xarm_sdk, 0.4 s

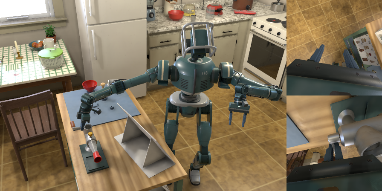R 447 -702 129, 13 -23 -96, 90 44 2, 7. L 438 235 221, 42 -7 -90, -15 -99 0, 62. Base. Camera 1768 -192 1248, -84 -8 -54, -9 100 0
right.set_servo_cartesian([447.4, -702.2, 129.4, 178.9, 15.5, 115.9])
right.set_gripper_position(55)
left.set_servo_cartesian([437.9, 234.8, 220.8, 180.0, -25.5, -8.7])
left.set_gripper_position(483)
base.move(0.0, 0.0, 0.0)

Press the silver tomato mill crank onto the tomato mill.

right.set_servo_cartesian([436.4, -706.9, 131.6, 180.3, 15.4, 116.2])
right.set_gripper_position(0)
left.set_servo_cartesian([438.3, 235.2, 220.6, 179.9, -25.4, -8.7])
base.move(0.2, 0.1, 0.1)
